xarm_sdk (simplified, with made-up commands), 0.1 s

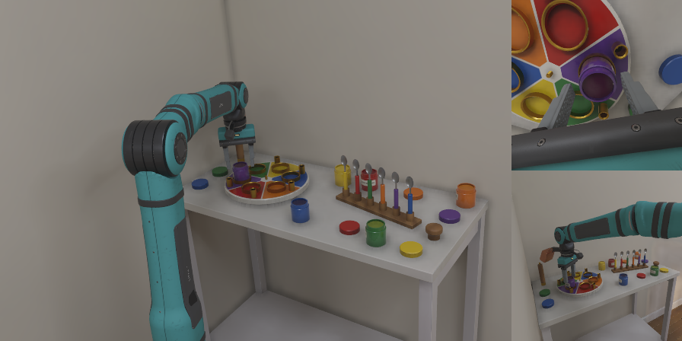R 642 -193 940, 1 1 -100, 2 100 1, 64. Base. Camera -1040 -204 1690, 91 -2 -42, -7 -99 -11
arm.set_servo_cartesian([642.1, -192.6, 939.5, 179.6, 0.3, 179.1])
arm.set_gripper_position(492)
base.move(0.0, 0.0, 0.0)

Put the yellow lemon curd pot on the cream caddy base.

arm.set_servo_cartesian([635.5, -219.8, 967.4, 179.6, 0.3, 181.6])
